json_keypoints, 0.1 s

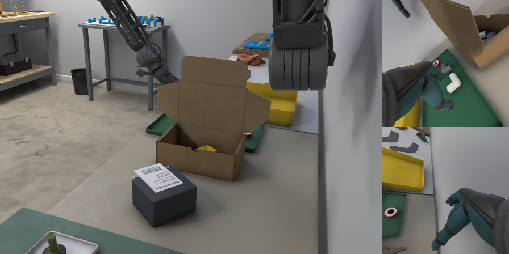R 422 -42 1106, -13 1 -99, 99 7 -13, 96, tips 15 -12 123, 21 106 124, 4 106 125, -13 107 122. L 218 321 882, 9 5 -99, -61 80 -2, 35, tips 15 -13 125, 15 -82 126, 7 -43 74, -10 -40 66. Base. Camera -412 -654 1330, 53 75 -40, 82 -57 4
{"right": {"points": [438.2, -43.2, 1225.2, 364.8, -45.8, 1113.9, 479.6, -38.0, 1098.6], "thumb": [15.0, -12.0, 123.1], "index": [21.1, 105.7, 124.2], "middle": [4.0, 106.3, 125.3], "ring": [-12.5, 106.7, 121.6]}, "left": {"points": [206.6, 314.6, 1001.0, 201.2, 342.3, 881.2, 234.3, 298.8, 882.2], "thumb": [14.6, -12.7, 124.5], "index": [14.9, -81.6, 125.9], "middle": [6.6, -43.2, 73.7], "ring": [-9.8, -40.1, 65.9]}, "base": [0.0, 0.0, 0.000]}

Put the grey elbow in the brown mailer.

{"right": {"points": [438.2, -43.3, 1225.1, 364.8, -45.7, 1113.9, 479.5, -37.9, 1098.5]}, "left": {"points": [232.1, 283.3, 994.3, 225.8, 310.3, 874.4, 254.7, 263.6, 874.9], "thumb": [14.7, -12.5, 124.5], "index": [14.9, -81.8, 125.9], "middle": [6.6, -43.3, 73.8], "ring": [-9.8, -40.6, 65.0]}}
